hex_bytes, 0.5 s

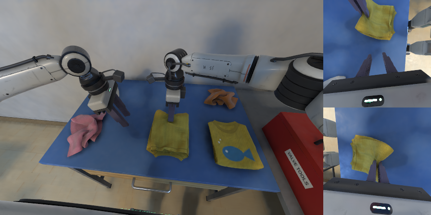R 42 450 336, -2 99 -13, 11 13 99, 8. L -146 405 296, 26 97 1, 7 0 -100, 42. Base. Head 6 49. Camera 1316, 0 75 66, 100 0 0

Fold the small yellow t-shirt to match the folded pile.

7F66DF6187388007F6F6E800800800800800800ACE800800800800800
